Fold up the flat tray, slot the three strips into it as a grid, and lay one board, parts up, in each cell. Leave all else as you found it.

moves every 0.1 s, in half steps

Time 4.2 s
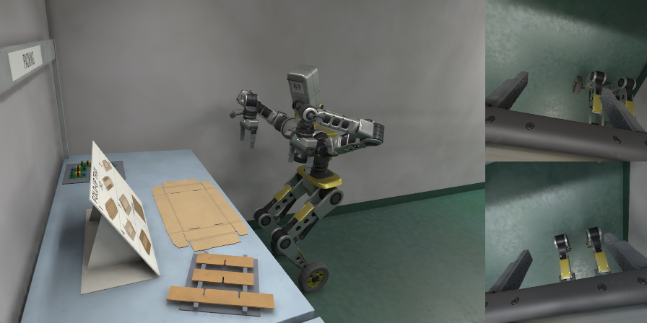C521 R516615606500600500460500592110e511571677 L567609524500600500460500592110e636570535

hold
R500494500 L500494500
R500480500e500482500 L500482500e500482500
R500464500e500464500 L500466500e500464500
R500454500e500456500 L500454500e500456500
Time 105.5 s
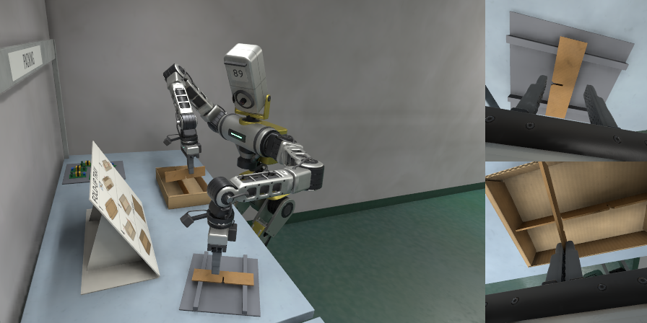C521 R459629534508600504458500591002e430540590 L497640412500600500501500600057e557585451

R502514499 L501532497
R502528499 L500564496
R502530499 L500562496
R500524500 L500538500
R495516498 L501516502
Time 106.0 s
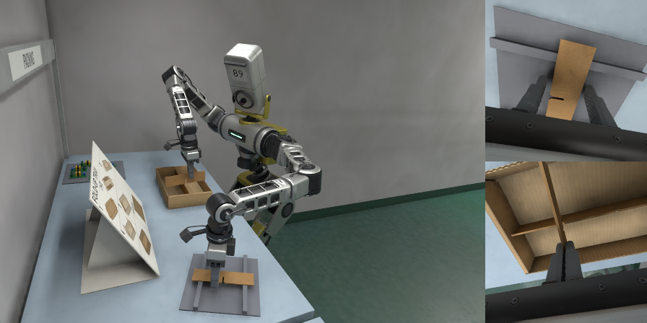C521 R459635534508600504458500591002e429541587 L497651411500600500501500600057e557589451

R489510497 L502504499500500500473
R491514496497500506500
R497522499495500512500 L500500500500500500460
R503528501495500512500 L500500500500500500490
R505532502497500506500 L500500500500500500490
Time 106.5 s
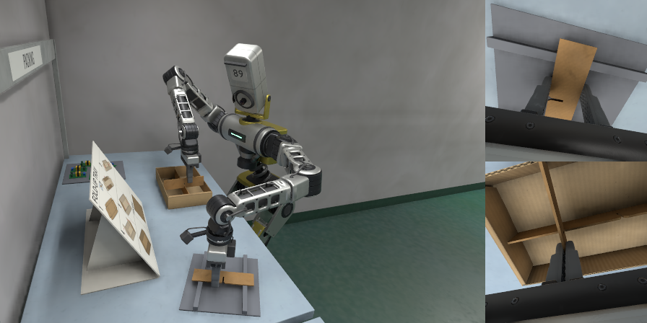C521 R458640533501600501458500591002e431541584 L497652411500600500501500600043e557589451

R504534503499500503500 L498500501500500500490
R501532502e508504477
R500528500e509504482 L500500500
R500518500e503506489
R500510500e500502496
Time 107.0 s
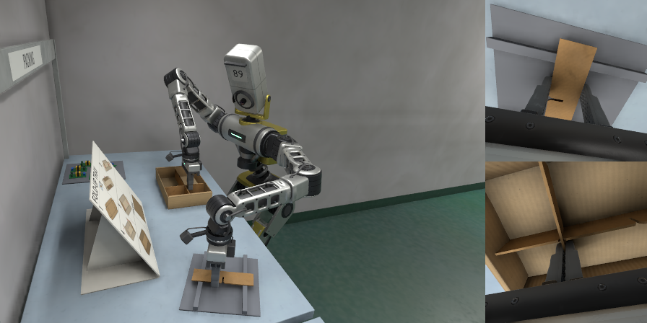C521 R458648533500600500458500591002e433542578 L497652411500600500501500600043e557589450

Re501500497
hold
hold
R500502500498500501518 L500482500
L499460503e503482501
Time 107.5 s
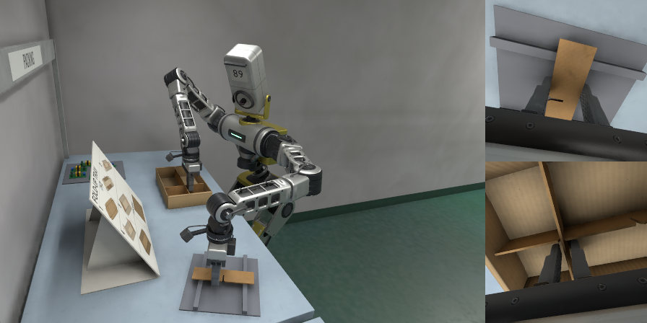C521 R458648533500600500458500591020e434542578 L497649411500600500501500600043e557589451

R500500500 L495446512503498501500e504474503
R500496500500500500500 L492444527507494501500
R500482500 L482450559514488504500
R499466498500500500504 L472456592520482508500
R500450500 L467462608525478509500
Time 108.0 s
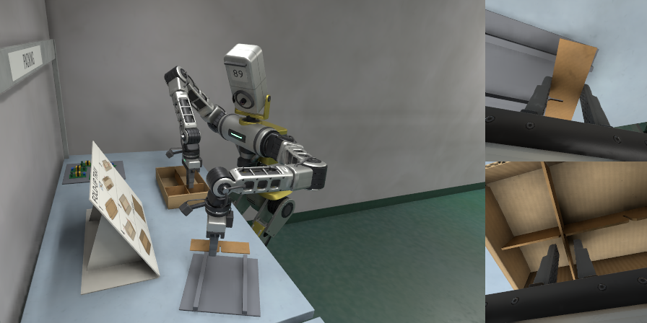C521 R458643533500600500458500591024e433541581 L492635427495599511490489599043e559584451

R500440500 L465468614528478510500
R500460500 L465472614527478508500e513496502
R500488500 L465472614527476508500e510494502
R500500500 L464470612528478510500e505494502
L464470612528478510500
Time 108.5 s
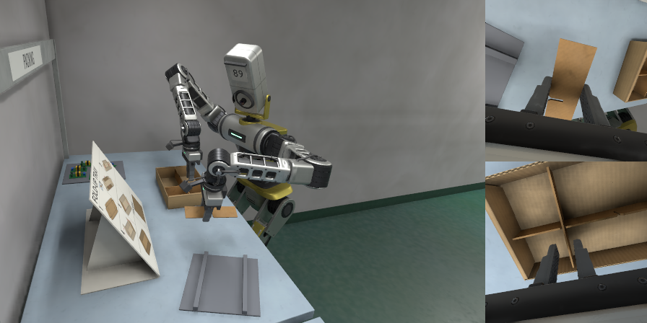C521 R458636533500600500458500591024e433539586 L482627458482593532472464589043e562583452

L464470612527478508500
R499494498497500499500 L462468613528478510500
R502468492484494491500 L462470613528476510500
R508434485469488480500 L462468613528476510500e493496499
R514402479453482471500 L462466613528478510500e488492499
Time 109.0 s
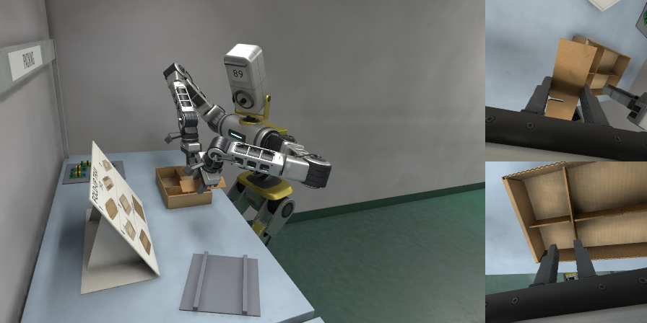C521 R459628532508599488455514588024e429539596 L472619486467582547460443572043e562583452

R519382472442478463500 L464468607527478508500e481492499
R523378463436476461500 L469474587522482507500e483492498
R528390455439478462500 L478482561515488508500
R533446455459486474500 L489490531509494504500
R530502459480494488500 L496496509
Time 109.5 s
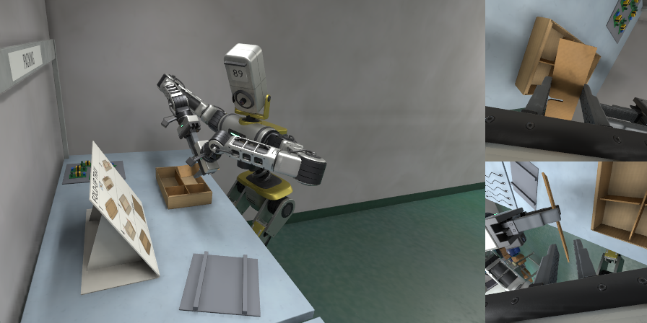C521 R467602521543572446454569556024e416553617 L465613506455571554455430555043e558581451

R522516473493496495500e498500471 L498500501
R507508492
hold
hold
R512518485
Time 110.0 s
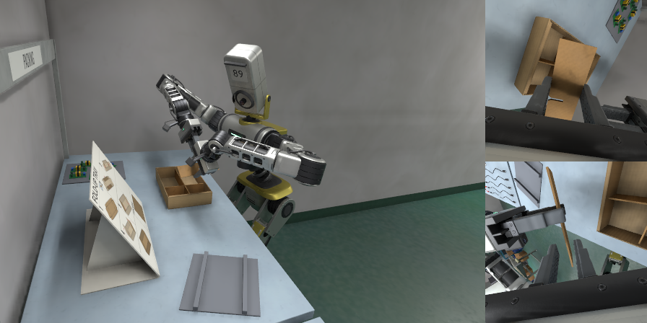C521 R469604518545570445455571554024e415553614 L465613506455571554455430555043e557581451

R523536472
R524540469
R521534475
R511518487
R503506496500500500476
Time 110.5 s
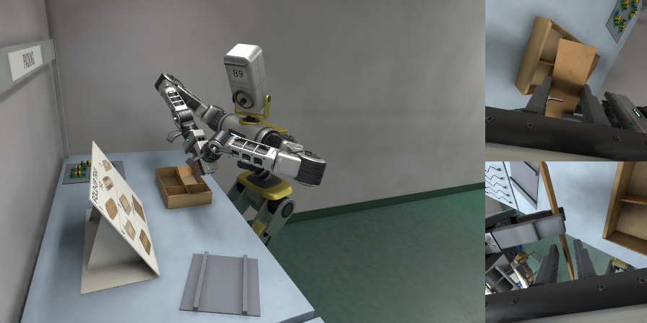C521 R474612512545571445455571554024e417552603 L465613506455571554455430555043e557581451

hold
R500500500
hold
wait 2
L502500499500500500517
hold
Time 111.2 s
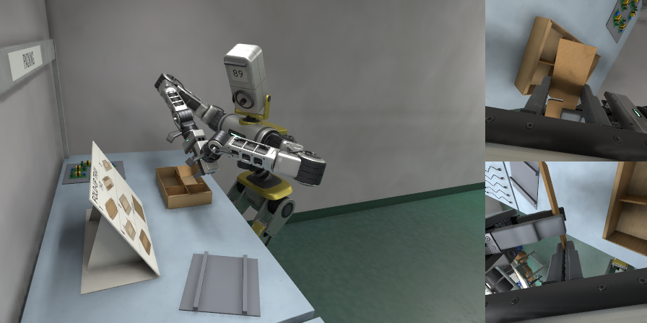C521 R474612512545571446455571554002e417552603 L465613506455571554455430555059e557581451

hold
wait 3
L499498498
L506488490
R497502504503502501500 L515474481
R487510523513504507500 L525462471
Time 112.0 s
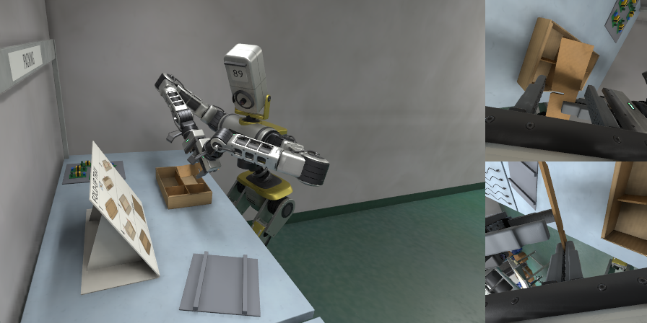C521 R473612513544572447455569556002e417551603 L468609503455571555455430555060e560581452

R472522546523506513500 L528456467
R460532569533510516500e518472529 L518470479
R450538585542514519500e523468531
R447538592545514521500e523470526
R447538592548514522500e521474518
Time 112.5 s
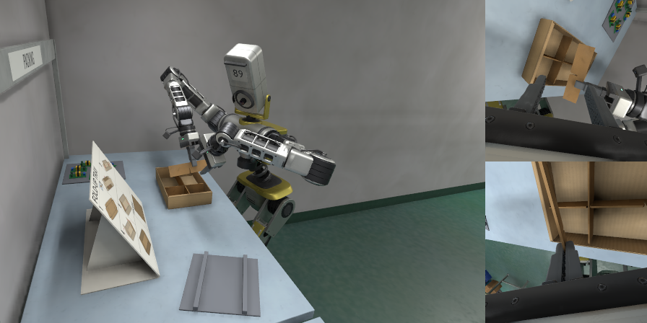C521 R461621534525593472453537580002e421544611 L471604499455571555455430555060e564580452

R448538593548514522500e511486512
R448534591545512521500e500498509
R458526574536510517500e493506504
R470520554527508513500e491512500
R484512529515504508500e495510498
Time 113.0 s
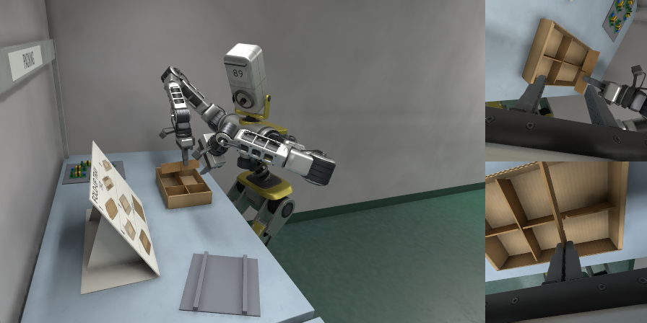C521 R450629553509600502458502591002e421544613 L471604499455571554455430555060e564580452

Re496504497
hold
hold
hold
hold
R500514500
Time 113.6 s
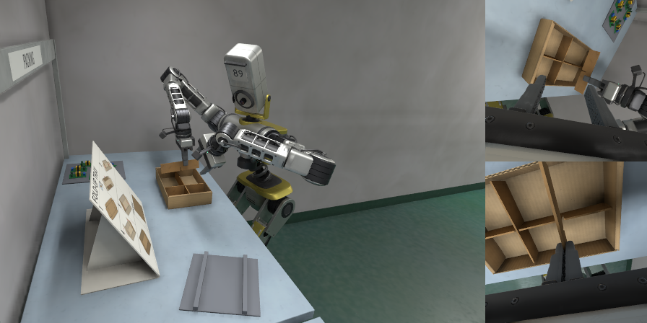C521 R450629554508600504459500591002e421545613 L471604499455571555455430555060e564580452

R502528499
R502530499 L499500498
R500524500e489516492
R495514498e486520499
R489508497e487518500
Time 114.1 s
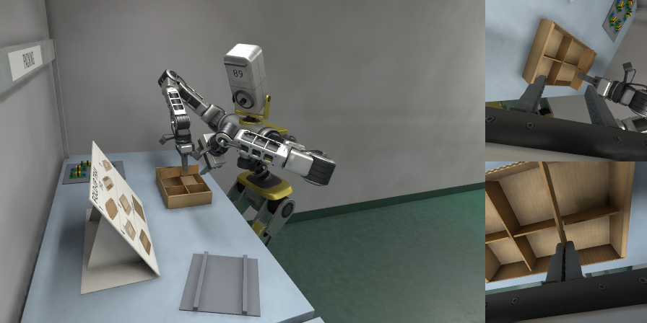C521 R449636554508600504459500591002e418549610 L471604499455571555455430555060e564580452

R494514497497500506500e494506494
R499524498495500512500e501498486
R503530501495500512500e496506484
R504532503498500508500e488520486
R503532501e487520484
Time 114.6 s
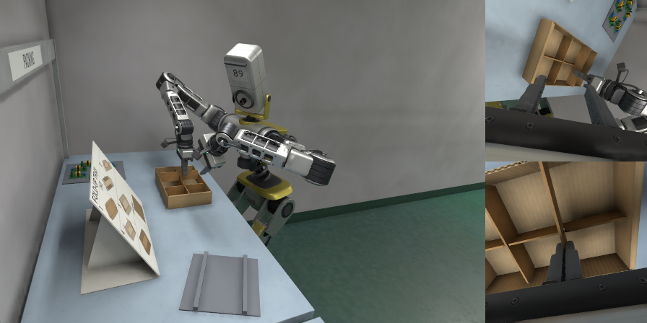C521 R449642553500600501459500591002e416551607 L471604499455571554455430555060e564580452

R500532500
R500528500
R500520500e490518494
R500510500498500501500e491516500
hold
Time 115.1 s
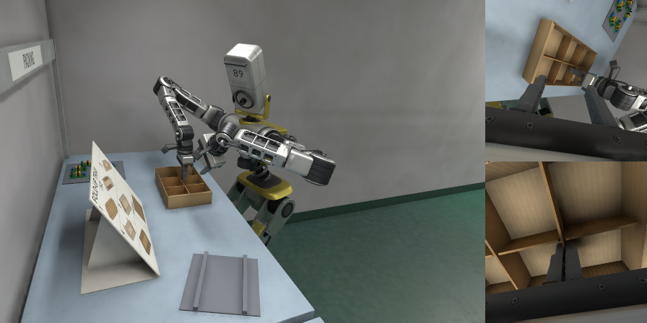C521 R449648553500600500458500591002e414556604 L471604499455571554455430555060e564580452

hold
R500502500500500500518
hold
R500500500
R501496502
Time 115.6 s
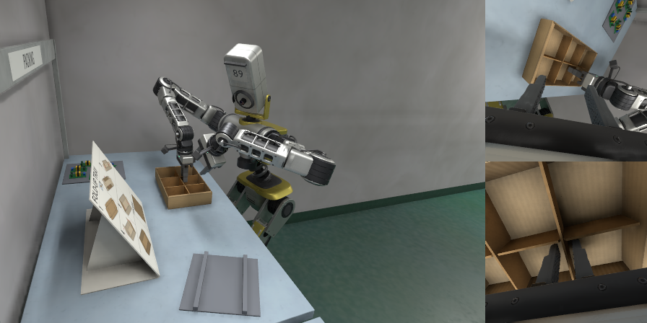C521 R449648553500600500458500591020e414556605 L471605499455571555455430555060e564580452

R500482500
R500468500500500500504
R500448500
R500438500
R500450500
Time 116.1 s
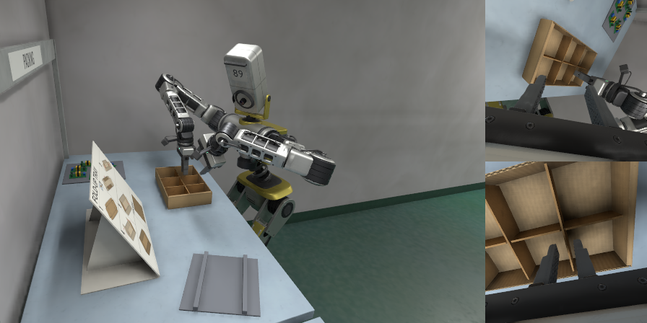C521 R449637553500600500458500591024e416552610 L471604499455571555455430555060e564580452

R500470500
R500486500
hold
hold
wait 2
B500500501
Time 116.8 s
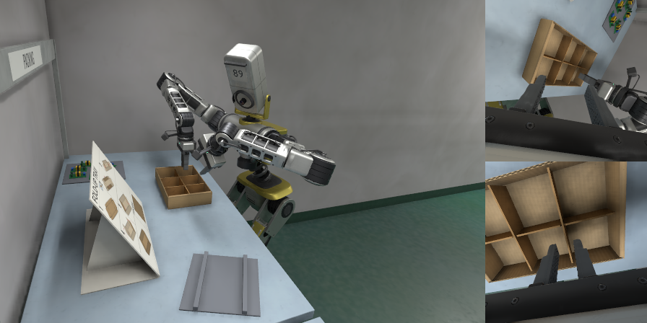C521 R449633554500600500458500591024e417551612 L471604499455571554455430555060e564580452

B499500506
B498500515
B496500525
R501500497 L502500499 B494500536
B493500546
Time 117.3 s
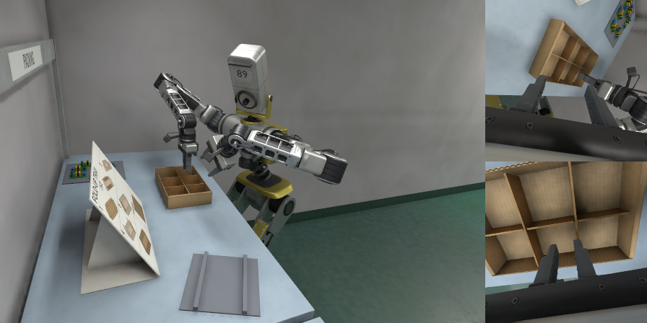C521 R453633548500600500450500587024e415551605 L480604496451571550450430550060e574580457

B492499554
L500500500500498500500 B491499560
B490499567
L502500499 B489500572
B488500575
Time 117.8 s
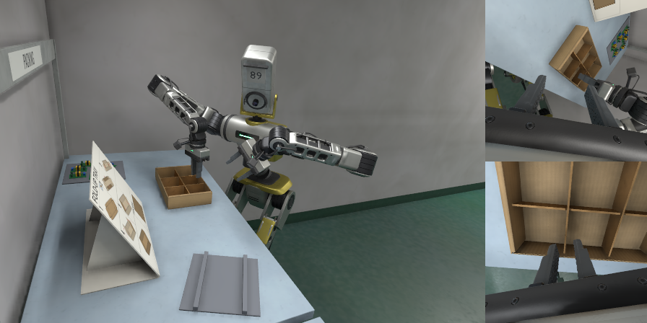C521 R466633535500600500430500571024e415551581 L505605491439571535439430536060e605580476

B488499576
R500500500 B488499577
B489499576
B489499574
B489499569
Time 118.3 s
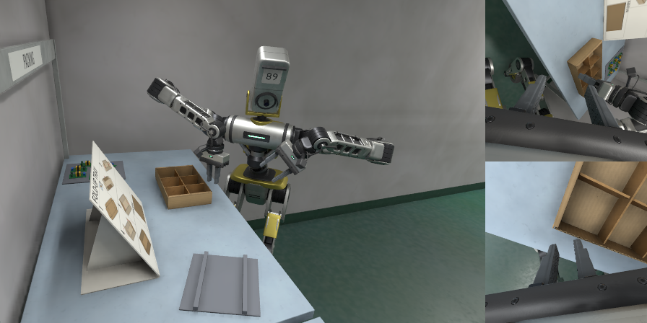C521 R485633524500600501412500548024e423551554 L535605494431571516431429516060e635580509

B490500563
B492500557
B493499549
B494499540
R498500501 B495500530
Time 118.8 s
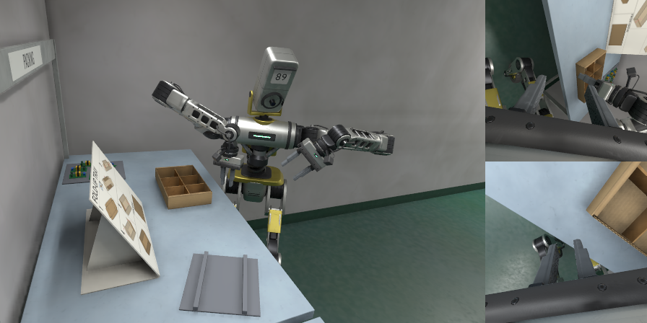C521 R498633521500600500405500530024e432551537 L553604501430571503429430503060e650581537

B497500520
L497500499 B498500510
R497500499 L496500500500502500500 B494500498
B483501485
B469501472
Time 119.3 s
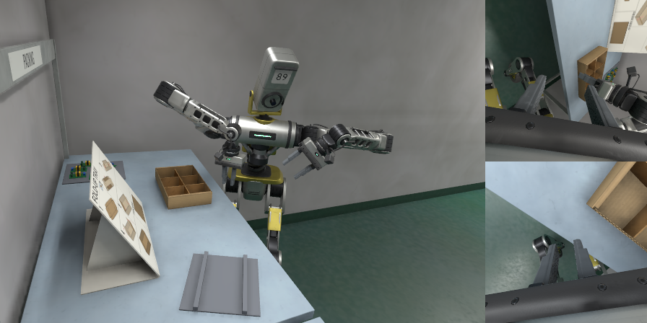C521 R499633524500600501404500530024e433551539 L554605504429571503429429503060e651580543

R500498504 B456501462
B447502455
L498500501 B443503451
L500500500 B445503452
R500500500 B451502457
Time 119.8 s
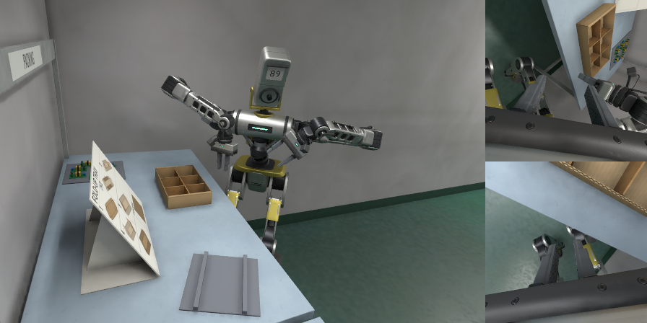C521 R490633563500600500412500547024e429551585 L540604533431571516431430516060e643580551

B460501466
B473501476
L501500497 B488500489
L503502496 B504500491
B520500479
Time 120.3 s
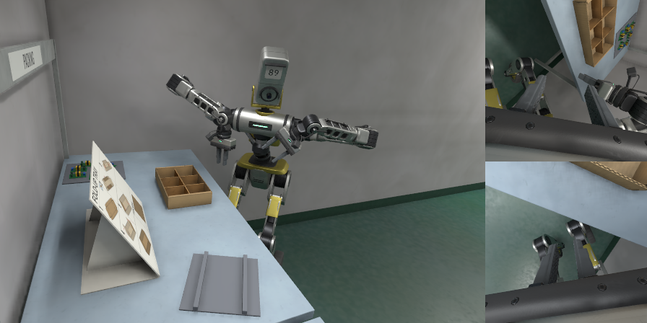C521 R488633574500600500416500553024e429551606 L536604541433571521433429522060e640580554

L498502496 B533499462
B543498448
L496500500 B549497439
B551497435
B549497438
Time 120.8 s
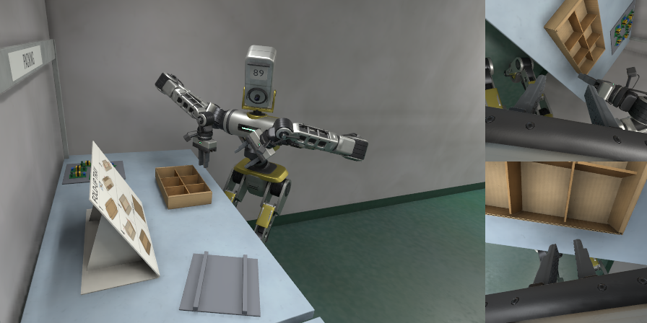C521 R466633563500600500429500570024e416551606 L505604520439571535439429535060e613580513

L500500500 B543497446
B533498459
B520499475
B507500491
L505498502
